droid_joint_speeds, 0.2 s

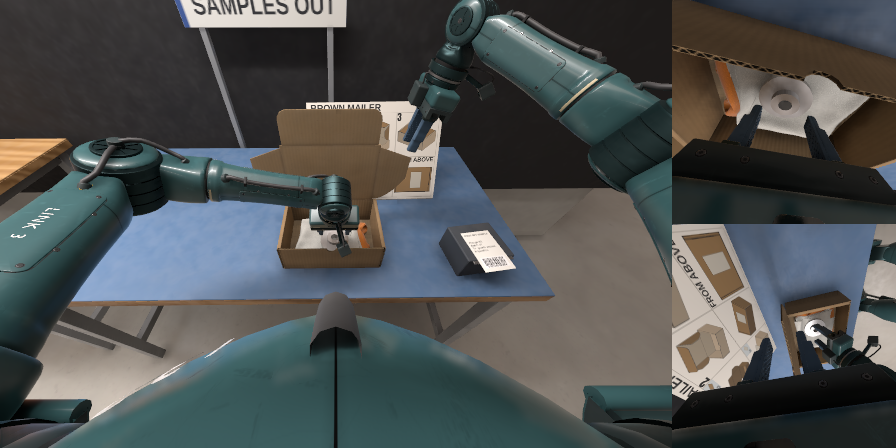R joints 93 28 -76 61 95 -97 -56, 592 -173 268, 1 22 -98, -100 -1 -2, 34. L joints 85 13 -107 92 60 -71 89, 498 5 59, 38 1 -93, -1 100 1, 60. Torso joints 403. Base. Head 0 49. Camera 108 0 529, 66 0 -75, 0 -100 0

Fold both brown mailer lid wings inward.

[0.00, -0.01, 0.00, -0.02, 0.00, 0.00, -0.01, 0.69, 0.34, 0.16, 0.17, 0.46, 0.28, -0.29, 0.07, 0.45, 0.000, 0.000, 0.000, 0.00, 0.00, 0.00]
